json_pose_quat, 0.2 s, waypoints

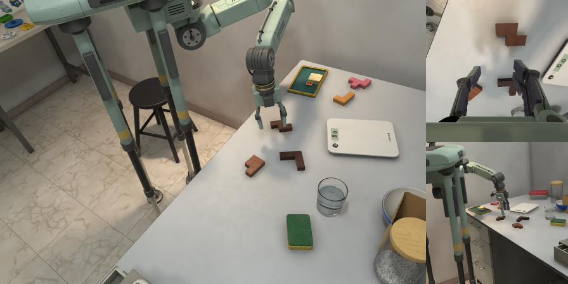R 356 -394 89, 10 -12 -99, 93 -33 13, 65. Base. Camera -55 -1129 872, 18 68 -71, 92 -37 -12
{"arm": {"position": [0.356, -0.394, 0.089], "rotation": [0.076, 0.816, 0.572, 0.007], "gripper": 0.065}, "base": [0.000, 0.000, 0.000]}

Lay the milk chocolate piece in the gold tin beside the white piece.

{"arm": {"position": [0.296, -0.430, 0.079], "rotation": [0.033, 0.693, 0.720, -0.006]}}
